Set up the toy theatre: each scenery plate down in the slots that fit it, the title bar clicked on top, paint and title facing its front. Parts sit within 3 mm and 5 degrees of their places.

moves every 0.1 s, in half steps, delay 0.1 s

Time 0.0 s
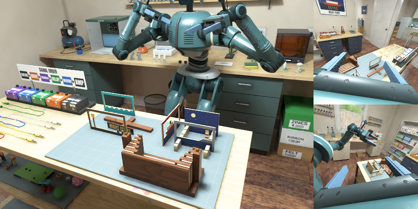C527 R505538558556523421431459440110e438590614 L534543484413523457459515590110e631588511

hold
R500494500 L500494500
R500480500e499480498 L500480500e500480500
R500464500e500464500 L500462500e500464500
R500454500e500454500 L500452500e500454500
R500456500e500456500 L500456500e500456500
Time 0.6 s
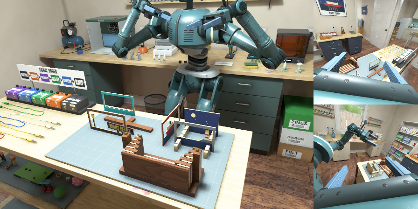C527 R505532558556523421431459440110e438584613 L534536484413523456459515590110e631581511

R500466500e502466504 L500466500e499468503
R500484500
R500496500
hold
hold
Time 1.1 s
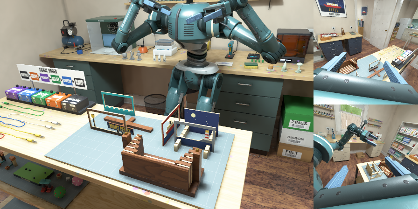C527 R505527558556523421431459440110e438579614 L534532484413523457459515590110e631577511

L500498500
R498500501 L499500498500498500460
R488500502500504500500 L498508488502492499460
R472500504500510500500 L494520476504484495460
R454500507500516500500 L490534460507472492500
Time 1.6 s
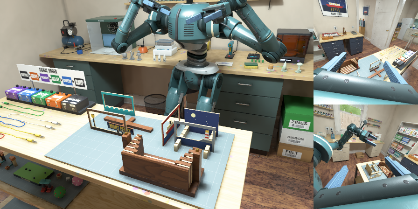C527 R503527558554523419430459442110e437579615 L534534481416525452454514588110e631575511

R439500510500520500500 L488542449509462491500
R435500510500522500500 L488546448509460491500e519420490
R441500509500520500500 L493542454508464493460e499440485
R450500509500516500500 L498536458507468496460e466494475
R454500507500514500500 L496534463509470495460e445532466
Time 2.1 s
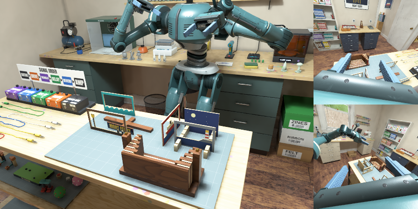C527 R488527561539523411421459455110e434580626 L531544469437534430429512570074e632562507

R454500507500516500500 L491536466509470495460e438534465
R439500510500520500500 L491546459511462494461e422536465
R424498514500526500500 L493560449515448494500
R424500511500524500500 L494572447519440494500e392540468
R443500508500518500500 L495574453520438496500e406516474
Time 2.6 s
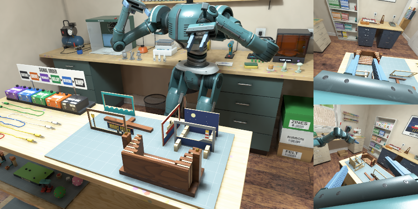C527 R471527564522523405414459470110e432581636 L529558457470546417408509539029e610573498

R471500505500510500500 L502574462520436498500e426490477
L507572471519436501500e437480480
L510572481520436503500e441478484
R500500500 L511574492519438506500e445472487
L512570501517442507500e465448485
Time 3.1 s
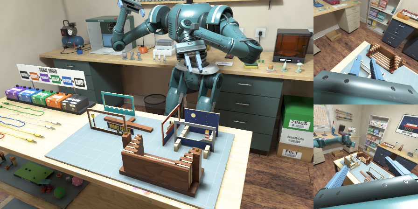C527 R467527565518523404412459474110e432582639 L531577450517561423402506484026e593568493

L515564506516444509500e476432486
L520560512515444510500e474436489
L522566520514442513500e477456495
L523570526513440516500e476476497
L523572531511438517500e484492500
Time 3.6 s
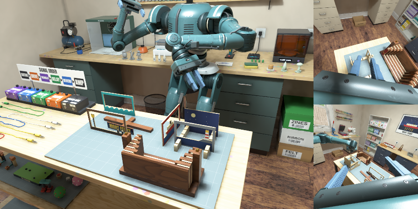C527 R467527565518523404412459474110e432582639 L536594453544573448422502437026e586555491

L521572534511440517500e484498500
L520570532509446516500e496500500
L514560526505458513500e500498500
L509542516502476508500e497498499
L503524505e500496500
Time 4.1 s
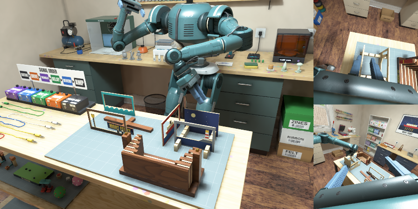C527 R467527565518523404412459474110e432582639 L540610460552581474455500411026e584555491

L499512503501498502500e500494500
Le500494500
hold
L500500500
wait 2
L508512498
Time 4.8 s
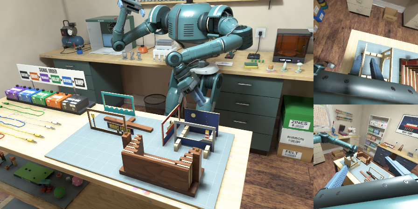C527 R467527565518523404412459474110e432582639 L540612461551582474456500410026e584554491

L516526496501500502500
L519540497
L514546497
L508546498
L502536499
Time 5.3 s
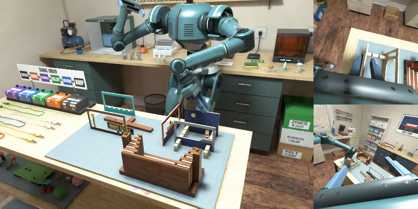C527 R467527565518523404412459474110e432582639 L543622460551582475456500410026e586558491

L500522500
L500510500
L500504500
hold
hold
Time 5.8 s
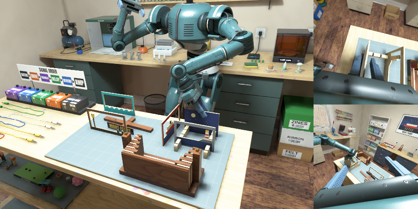C527 R467527565518523404412459474110e432582639 L543625460551582475456500410026e585559491

hold
L500500500500500500474
hold
hold
hold
hold
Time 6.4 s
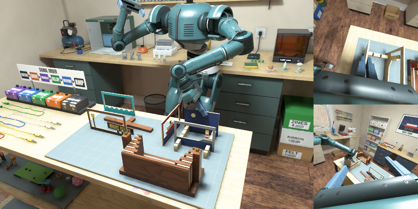C527 R467527565518523404412459474110e432582639 L543625460551582475456500410004e585559491

hold
L500492500
L500478500
L502454499
L502430499
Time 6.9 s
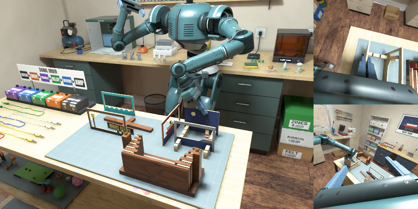C527 R467527565518523404412459474110e432582639 L544620460551582475456500410003e586557491

L502410495498506501500e517456498
Re500502500 L505400484500516500500e521438500
L511398467500532500500e533440502
L516400450500548500500e547448506
L520408441500558500500
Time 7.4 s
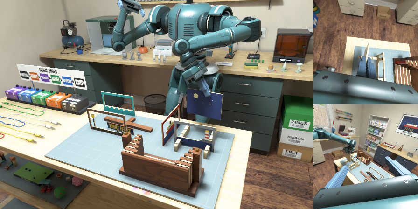C527 R467527565518523404412459474110e432582639 L546595453543583464437499422003e594544492

L519420438499562498500
L517442439499564498500
L515468440500564500500
L517488439500564500500
L515498440500564500500
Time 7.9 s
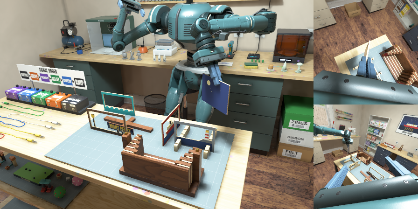C527 R467527565518523404412459474110e432582639 L550582437517582446405499468003e610541495

L514500442500564500500
L515502444500566500500
L514500449497566499500
L511500458499564498500
L504500470500564500500
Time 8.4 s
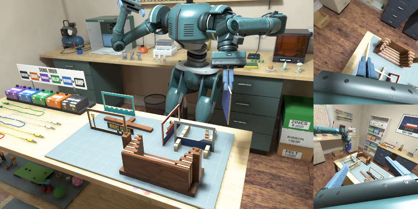C527 R467527565518523404412459474110e432582639 L553582424485582445403499526003e621544500

L498500488500566500500
L493500499500566500500
L491500505500564500500
L492502507499564498500
L493500508499566498500
